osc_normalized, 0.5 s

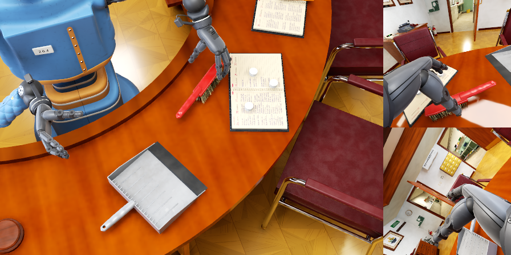R 577 -18 290, 61 78 14, 79 -61 -5, 96, tips 17 -13 122, 29 106 124, 6 107 125, -18 107 121. L 414 451 163, 26 -31 -91, -78 -63 -1, 96, tips 17 13 122, 29 -106 123, 6 -107 125, -18 -107 121. Camera 1279 114 1495, -44 14 -89, 32 95 -1

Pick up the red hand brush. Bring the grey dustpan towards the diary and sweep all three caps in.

[0.000, 0.000, 0.000, 0.000, 0.000, 0.000, -1.00, 0.000, 0.000, 0.000, 0.000, 0.000, 0.000, 0.000, 0.000, 0.000, 0.000, 0.000, 0.000, -0.001, -0.016, -0.052, 0.011, 0.038, -0.015, -1.00, 0.000, 0.000, 0.000, 0.000, 0.000, 0.000, 0.000, 0.000, 0.000, 0.000, 0.000, 0.000]
